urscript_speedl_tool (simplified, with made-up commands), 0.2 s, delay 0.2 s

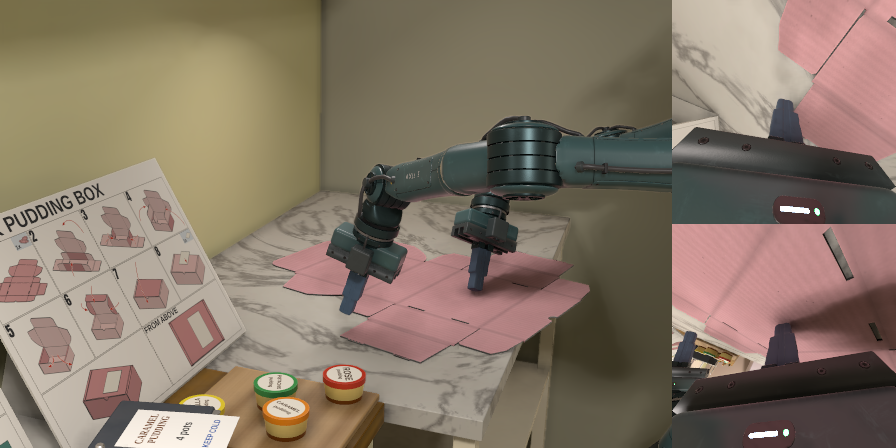R 252 531 1411, -21 82 -54, 86 42 29, 0. L 26 513 1261, -28 95 11, 89 30 -33, 0. Base. Camera 549, 0 29 96, 100 -1 0

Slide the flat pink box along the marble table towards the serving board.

right: speedl(in_tool([-0.001, -0.003, 0.003, 0.00, 0.00, 0.00]), a=5)
right: rq_move(254)
left: speedl(in_tool([-0.026, 0.056, 0.015, 0.00, 0.00, 0.00]), a=5)
left: rq_move(255)
set_base([0.000, 0.000, 0.00])
